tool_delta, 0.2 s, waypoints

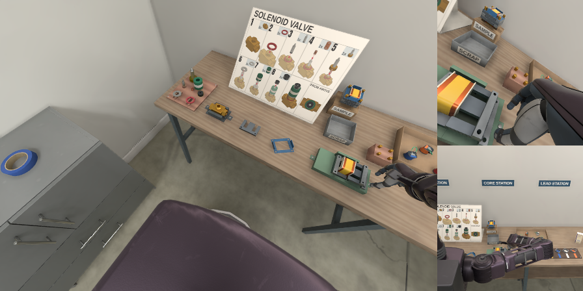R 481 489 160, -10 99 7, 67 1 74, 21, tips 13 17 105, 13 64 106, 5 37 62, -8 34 56, -18 33 50. Base. Camera 1235, 0 87 50, 100 0 0

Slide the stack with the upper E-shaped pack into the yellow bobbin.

R494501513499501501494t500505499i500492499m500500499r500500500l501500500 B500500500
